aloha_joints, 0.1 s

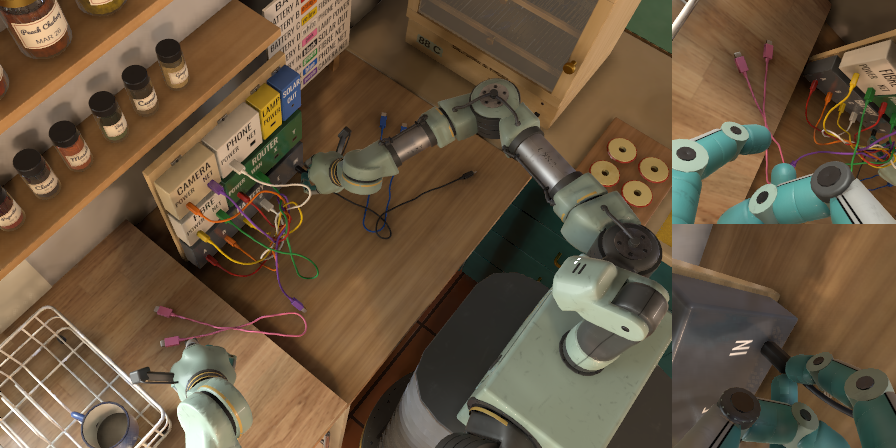R joints 85 28 -104 93 -159 76 64, 666 -135 58, 65 -3 -76, -76 3 -65, 14, tips 0 28 101, 9 5 146, -6 3 145. L joints 119 78 -97 121 -111 80 -1, 486 337 297, 58 -26 -77, 70 -32 64, 28, tips 0 -29 102, 16 -9 146, -16 -10 147. Torso joints 389. Base. Camera 148 435 1333, 27 -36 -89, -77 -64 2
[2.077, 1.355, -1.697, 2.115, -1.931, 1.393, -0.013, 0.20, 0.000, -0.029, 0.102, 0.016, -0.009, 0.146, -0.016, -0.010, 0.147, 1.490, 0.487, -1.821, 1.629, -2.781, 1.323, 1.116, 0.10, 0.000, 0.028, 0.101, 0.009, 0.005, 0.146, -0.006, 0.003, 0.145, 0.389, 0.000, 0.000, 0.000]

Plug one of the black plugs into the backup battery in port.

[2.079, 1.357, -1.696, 2.119, -1.931, 1.395, -0.012, 0.20, 0.000, -0.029, 0.102, 0.017, -0.009, 0.147, -0.016, -0.009, 0.147, 1.487, 0.491, -1.823, 1.638, -2.793, 1.325, 1.125, 0.00, 0.000, 0.028, 0.100, 0.004, 0.005, 0.144, 0.001, 0.001, 0.141, 0.389, 0.000, 0.000, 0.000]
